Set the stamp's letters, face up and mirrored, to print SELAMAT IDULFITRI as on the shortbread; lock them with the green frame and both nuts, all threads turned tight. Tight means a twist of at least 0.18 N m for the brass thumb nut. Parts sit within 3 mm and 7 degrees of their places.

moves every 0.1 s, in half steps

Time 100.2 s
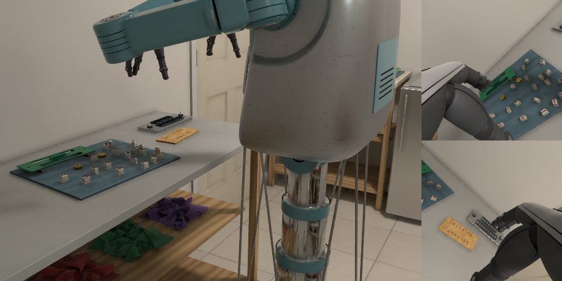C518 R515554669500600500416500554096t515488623i521606624m504606625e600541656 L460557586500600500584500446096t515512623i521394624m504394625e456524505

hold
Rm500498500
Ri498500500m500481499
Ri496500500m500456485
Ri495500500m501444462
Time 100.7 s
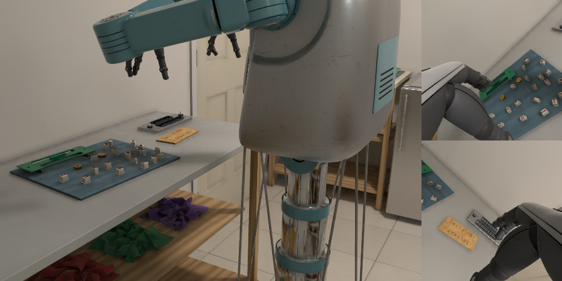C518 R515554669500600500416500554092t515488623i519606624m504585623e600541656 L460557586500600500584500446096t515512623i521394624m504394625e456524505

Rm502458456
Ri498500500m502481468
hold
Rm501498493
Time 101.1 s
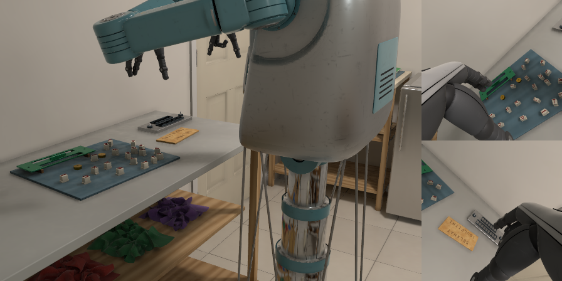C518 R515554669500600500416500554072t515488623i516605624m506544579e600541656 L460557586500600500584500446096t515512623i521394624m504394625e456524505

Rm500500495
B501499505
B503496517
B505491533
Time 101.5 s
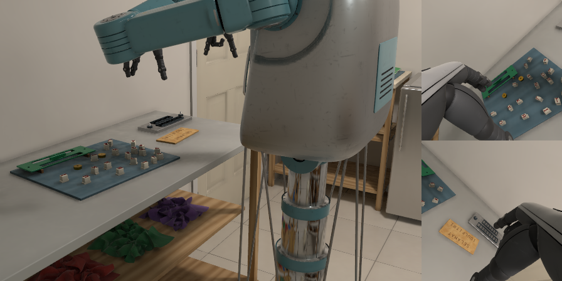C518 R513554669500600500415500552072t515488623i516605624m506544575e597541657 L459557585500600500585500448096t515512623i521394624m504394625e457524504

B507487548
B509485558
B510484564
B510484566
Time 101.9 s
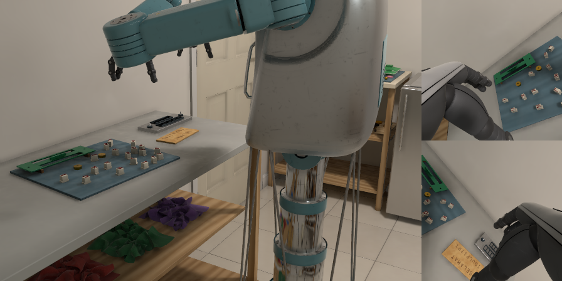C518 R487554664500600500406500534072t515488623i516605624m506544574e575541668 L451557571500600500594500466096t515512623i521394624m504394625e464524493

B510485563
B509486554
B507489542
B504493528
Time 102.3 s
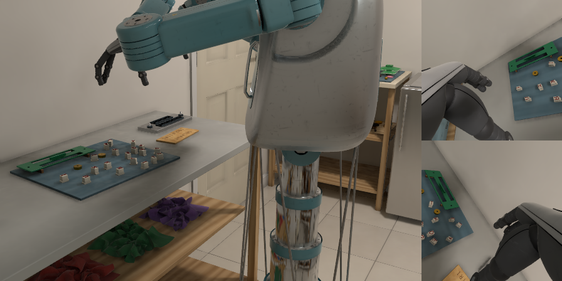C518 R468554657500600500402500519072t515488623i516605624m506544574e552541675 L447557560500600500598500481096t515512623i521394624m504394625e472524483

B501497513
B500498510
B501494521
B502489537
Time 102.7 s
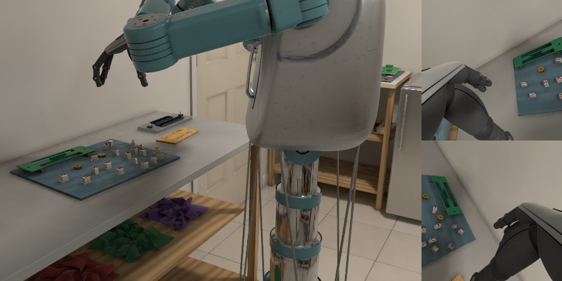C518 R462554653500600500401500514072t515488623i516605624m506544574e546541676 L447557555500600500599500486096t515512623i521394624m504394625e476524480

B503484551
B503481561
B504480566
B504481565
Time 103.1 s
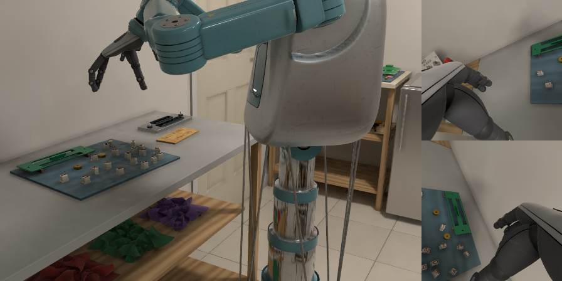C518 R446554642500600500400500497072t515488623i516605624m506544574e523541678 L447557543500600500600500503096t515512623i521394624m504394625e490524473

B503483560
B502485550
B502489536
B501494520
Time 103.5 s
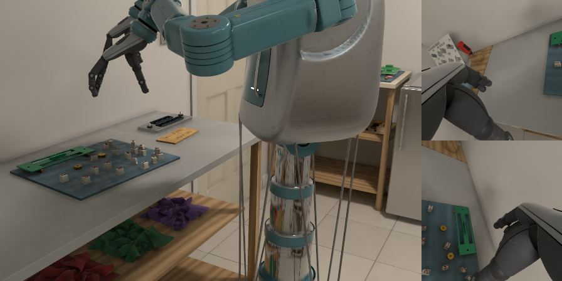C518 R433554629500600500402500481072t515488623i516605624m506544574e503541677 L450557531500600500598500519096t515512623i521394624m504394625e503524469

B500498509
B499496514
B498492529
B497487545
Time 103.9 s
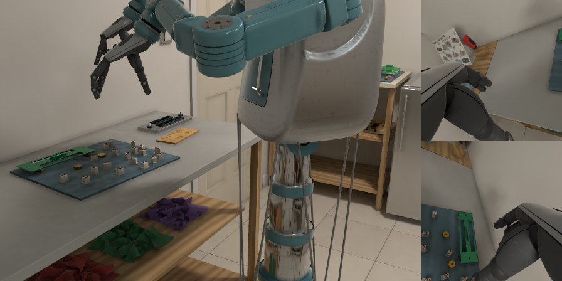C518 R429554622500600500403500474072t515488623i516605624m506544574e497541676 L453557526500600500597500526096t515512623i521394624m504394625e508524468

B497483557
B496481564
B496481566
B496482563
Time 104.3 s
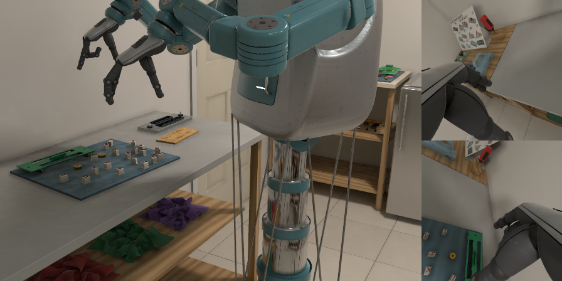C518 R421554606500600500409500458072t515488623i516605624m506544574e477541670 L461557515500600500591500542096t515512623i521394624m504394625e528524468

B497484555
B498487542
B498492527
hold
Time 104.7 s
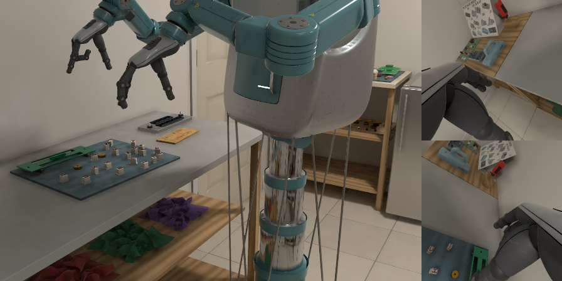C518 R417554592500600500416500446072t515488623i516605624m506544574e464541663 L469557508500600500584500554096t515512623i521394624m504394625e541524470

hold
hold
hold
hold
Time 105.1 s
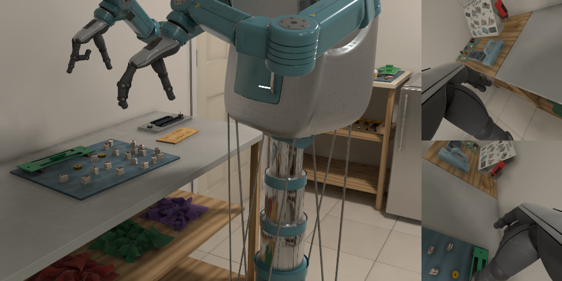C518 R417554592500600500416500446072t515488623i516605624m506544574e464541663 L469557507500600500584500554096t515512623i521394624m504394625e541524470

hold
hold
R503510503500506500500t500503501i499498501
R505524509500512500500t500508501i499492501
R507542515500520500500t500511501i500488501
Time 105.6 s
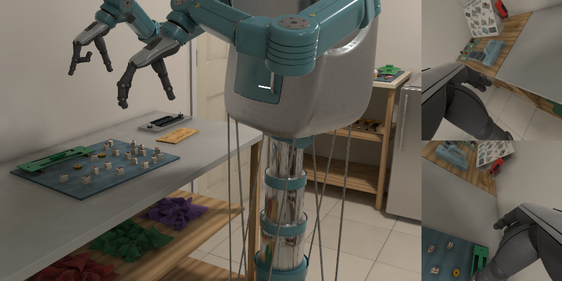C518 R418556593500600500414500450067t515491624i515601625m506544574e465542664 L469557507500600500584500554096t515512623i521394624m504394625e541524470

R511556519500528500500t500512500i500489500
R515566524500534500500t500512500i500493499
R516572525500536500500t500512500i500492499
R516574528500538500500t500514500i500488500
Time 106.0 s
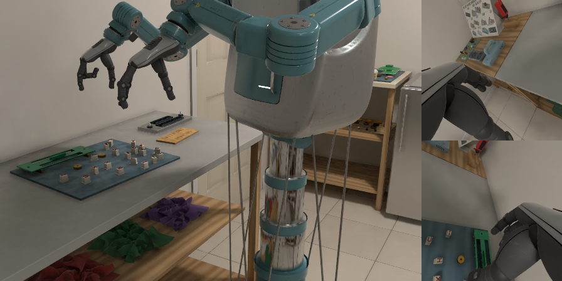C518 R420570598500600500404500472046t515506624i515589625m506544574e472547668 L469557508500600500584500554096t515512623i521394624m504394625e541524470

R516576528500540500500t500513500i500488500
R516576528500540500500t500511500i500488500
R516574528501540502500t500509500i500488500
R518574530503542500500t500508500i500495500
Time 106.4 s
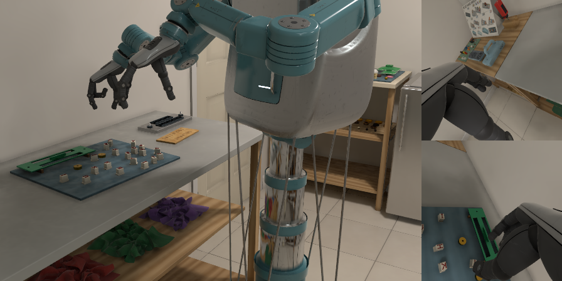C518 R423584603500600499400500498026t515519624i515576625m506544574e480555668 L469557508500600500584500554096t515512623i521394624m504394625e541524470

R518574530502544499500t500502500i500495500
R517572533500544500500t500503500i500497500
R517572533500544500500
R520572533500546500500t501510498i501490498m500500498
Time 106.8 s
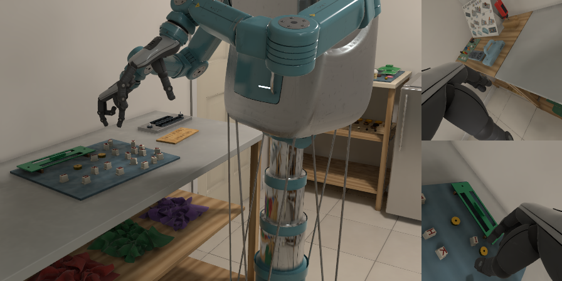C518 R428602611500600500406500534017t515524624i515569625m506544574e489563666 L469557508500600500584500554096t515512623i521394624m504394625e541524470

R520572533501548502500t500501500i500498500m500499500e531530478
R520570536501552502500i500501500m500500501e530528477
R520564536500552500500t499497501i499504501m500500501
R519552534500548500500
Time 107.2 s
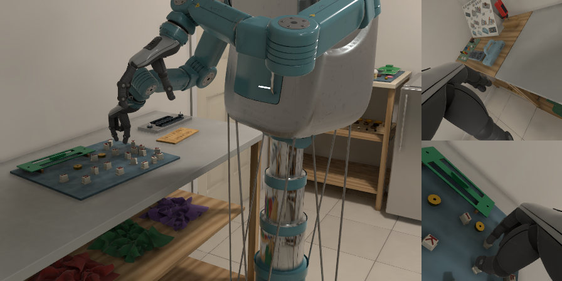C518 R432617619500600500425500566014t515526624i516567625m506543574e496569661 L469557507500600500584500554096t515512623i521394624m504394625e541524470

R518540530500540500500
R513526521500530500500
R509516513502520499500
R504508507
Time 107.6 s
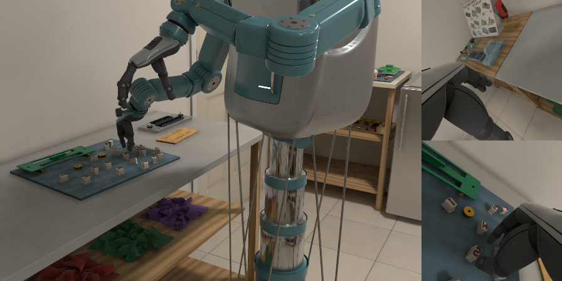C518 R435624623500600500443500582015t515526625i515568626m506544574e499572657 L469557508500600500584500554096t515512623i521394624m504394625e541524470

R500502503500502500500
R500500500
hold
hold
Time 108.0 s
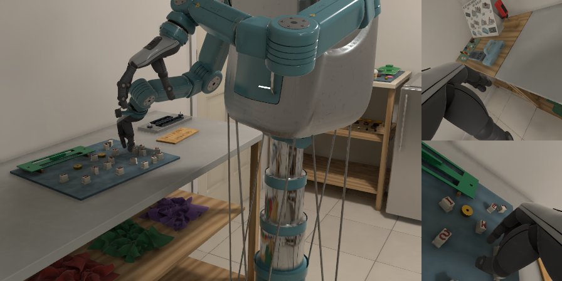C518 R435624624500600500444500583015t515526625i515568626m506544574e500572657 L469557508500600500584500554096t515512623i521394624m504394625e541524470

R474488472
R450480448500498500500
R448494445
R461514457501498502500
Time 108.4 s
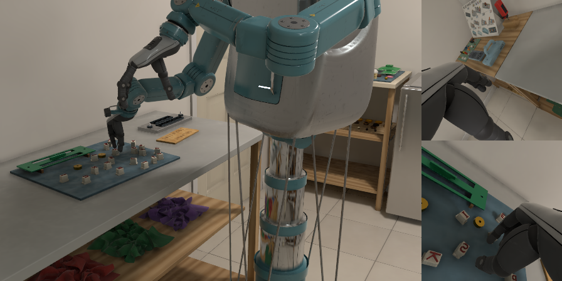C518 R427622616500600500443500582015t515526625i515568626m506544574e493573648 L469557507500600500584500554096t515512623i521394624m504394625e541524470

R478512477501498502500
R494504492500498500500
hold
hold
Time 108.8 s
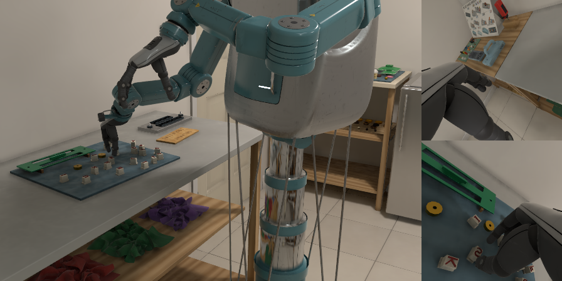C518 R424624613500600500442500582015t515526625i515568626m506544574e491573644 L469557508500600500584500554096t515512623i521394624m504394625e541524470

R497522500t500504500i500497500e497498500
R496538498t500507500i500494500
R496530498
R499514498t500505500i500494500
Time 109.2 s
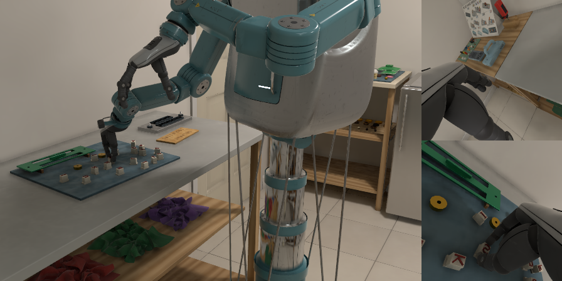C518 R424629612500600501442500582007t515531625i515564626m506543574e490573643 L469557508500600500584500554096t515512623i521394624m504394625e541524470

Rt500501500i500498500
Rt501504498i501495498m500500499
Rt501508497i502491497m500500497
Rt501510497i502491497
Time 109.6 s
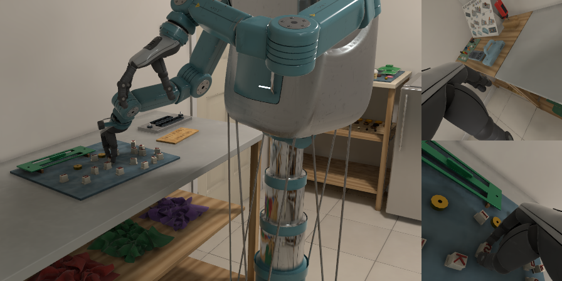C518 R424630612500600500442500582006t515531624i515562625m506544574e491573643 L469557508500600500584500554096t515512623i521394624m504394625e541524470

R500494500t501511497i501490497m500500497
R500470500t501512496i501488496m500500497
R501448502t501512496m500500497
R508450512499498498500m500500497
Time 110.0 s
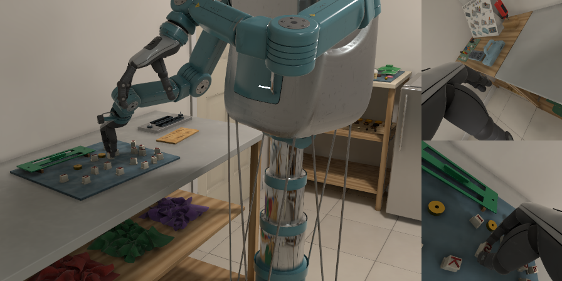C518 R424624612500600500442500582005t515533624i515561625m506544570e490572644 L469557507500600500584500554096t515512623i521394624m504394625e541524470

R516466528499494498500m500500497
R528478555500490497500
R541484578502486496500m500500497e534478595
R549490597500482494500
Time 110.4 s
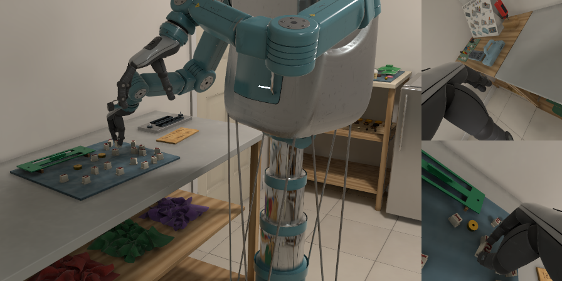C518 R429618621501600500438501578005t515533624i515561625m506544567e495570658 L469557507500600500584500554096t515512623i521394624m504394625e541524470

R552496611500482494500m500500497
R551500615500482494500
R549500616502484493500
R546500619502486493500m500501499
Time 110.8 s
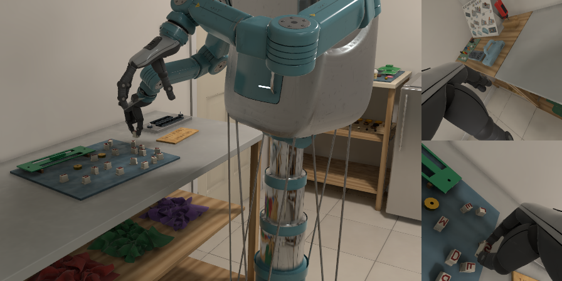C518 R440617644505600501428503569005t515533624i515561625m507544564e508557682 L469557508500600500584500554096t515512623i521394624m504394625e541524470

R542502620503486495500e559418578
R540502621503488495500e559418566
R537502621503490495500e562428547
R531500623503490495500e578460520
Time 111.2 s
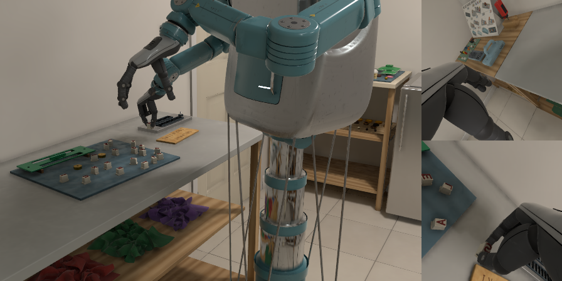C518 R450617673510600503421506561005t515533624i515561625m507545563e521540696 L469557508500600500584500554096t515512623i521394624m504394625e541524470

R528500626503492495500e588492498
R527502627503494495500e581512484
R524502627503494495500e561518479
R518500626503494495500e537522479
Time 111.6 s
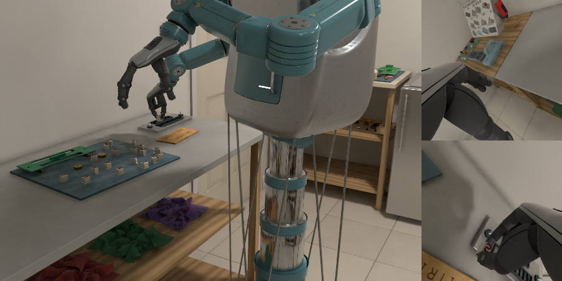C518 R455617701513599505418508556005t515533624i515561625m507545563e537541694 L469557507500600500584500554096t515512623i521394624m504394625e541524470

R514500625505494496500e517526480
R510500623505496496500e497528484
R509502618503496495500e477512498
R506502605503498495500
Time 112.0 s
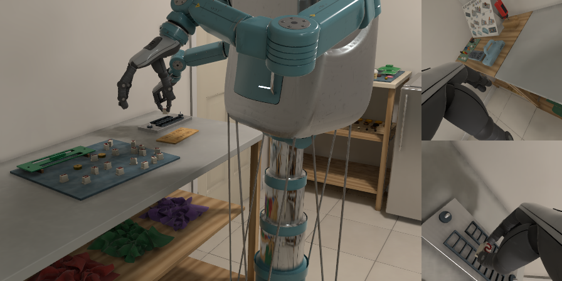C518 R458618727517598506417511554005t515533624i515561625m507545563e537545692 L469557507500600500584500554096t515512623i521394624m504394625e541524470

R501502594503498495500
R500506574503498495500
R499510554505498496500
R500512534
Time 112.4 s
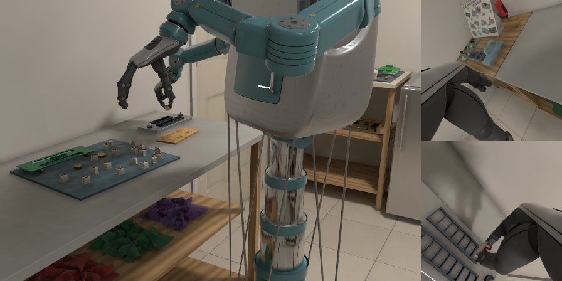C518 R458619744520598508416513553005t515533624i515561625m507545563e528542695 L469557508500600500584500554096t515512623i521394624m504394625e541524470

R500510521503500497500
hold
hold
hold
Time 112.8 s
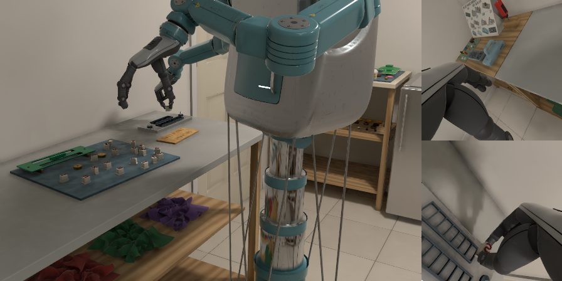C518 R458620747521597510416513553005t515533624i515561625m507545563e525542695 L469557508500600500584500554096t515512623i521394624m504394625e541524470

R500500500
R500502500
R502514499500498503500
R506526498502498506500
R507528499
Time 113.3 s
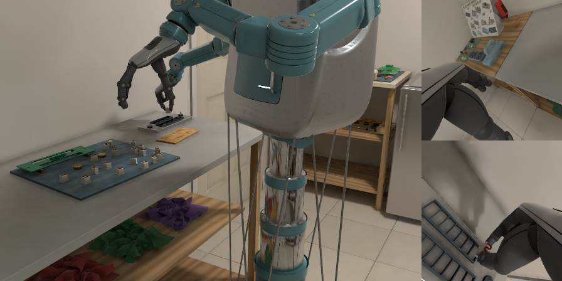C518 R459622747520598510416512553005t515533624i515561625m507545563e526544694 L469557508500600500584500554096t515512623i521394624m504394625e541524470

R504522499
R500514500
R498508501
R490504501
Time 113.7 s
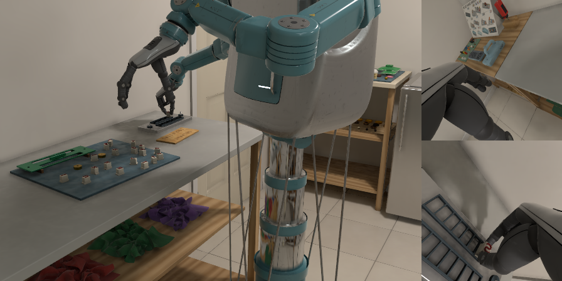C518 R459626747519598511416510553005t515533624i515561625m507545563e525545693 L469557508500600500584500554096t515512623i521394624m504394625e541524470

R487502500498500501500
R493502501493500511500
R504504502490500522500
R511506504488500529500
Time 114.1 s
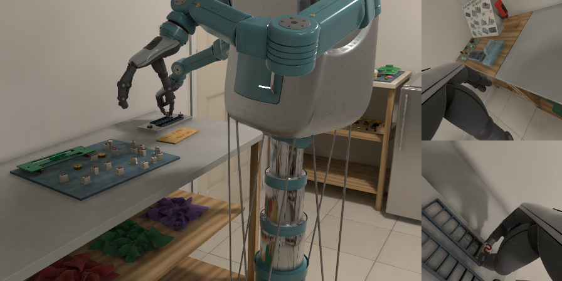C518 R458627747511599507415506553006t515532624i516561625m507545563e525546692 L469557507500600500584500554096t515512623i521394624m504394625e541524470

R514508504488500529500
R511506504493500519500
hold
R500500500498500501500
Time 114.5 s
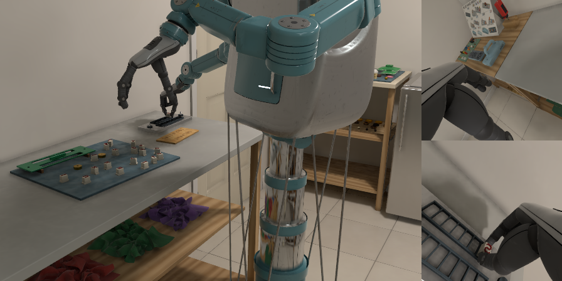C518 R460628747497600502415497552006t515532624i516561625m507545563e528549691 L469557507500600500584500554096t515512623i521394624m504394625e541524470

R500500500
hold
Rt501509498i501491497
Rt500503499i500497499
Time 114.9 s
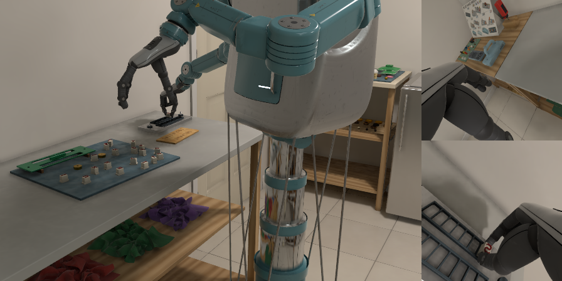C518 R460628747497600501415497552006t515532624i515561625m507545563e528549691 L469557508500600500584500554096t515512623i521394624m504394625e541524470

R500498500t500499500i500501500
Rt500499500i500501500
Rt500498500i500502500
Rt500498500i500502500
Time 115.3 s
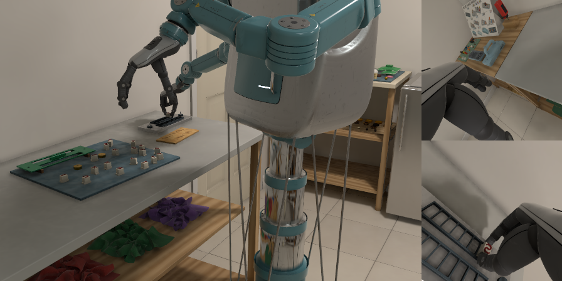C518 R460628747497600501415497552009t514530624i515563625m507545563e528548691 L469557508500600500584500554096t515512623i521394624m504394625e541524470

R500496500t500496500i500503500
R500476500t500498500i500503500m500500502
R502456499t501498500i500503500m500500504
R505458490m500500506
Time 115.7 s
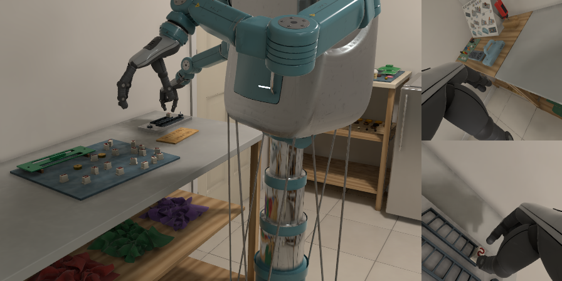C518 R460623747497600501415497552013t515527624i515566625m507545565e531546692 L469557508500600500584500554096t515512623i521394624m504394625e541524470

R508472475t501499500
R516482447500498500500m500499506e555504484
R523484422499494498500e570528462
R529490396499492498500m500499504e577540442
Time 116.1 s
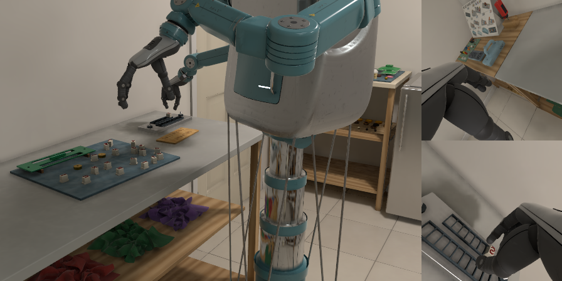C518 R464618734498600501413498550014t515527624i515568625m507544572e543547689 L469557508500600500584500554096t515512623i521394624m504394625e541524470

R531496379500490500500e576534438
R526498370500488500500m500500502
R522500368497484500500e561510451
R516500365497480500500e550504457
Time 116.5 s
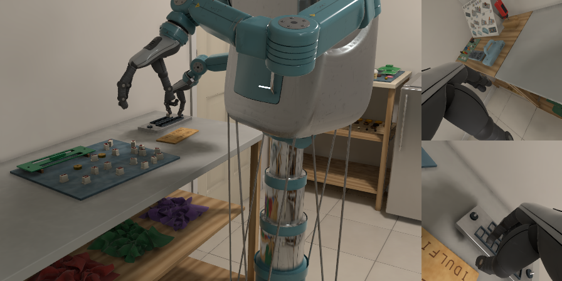C518 R469617707498600501409498542014t515526624i515568625m507543574e558552676 L469557507500600500584500554096t515512623i521394624m504394625e541524470

R513502365499476498500
R508502364499472498500
R504500366497468500500
R499500367497462500500
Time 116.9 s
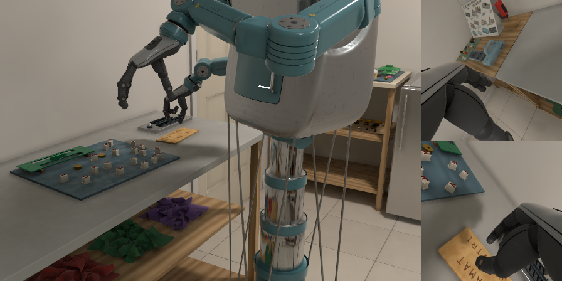C518 R471617677498600500402498521014t515526624i515568625m507543574e565554667 L469557507500600500584500554096t515512623i521394624m504394625e541524470

R494500366499458498500
R488500366499452498500
R484500367499448498500
R481504369499442498500e447508545
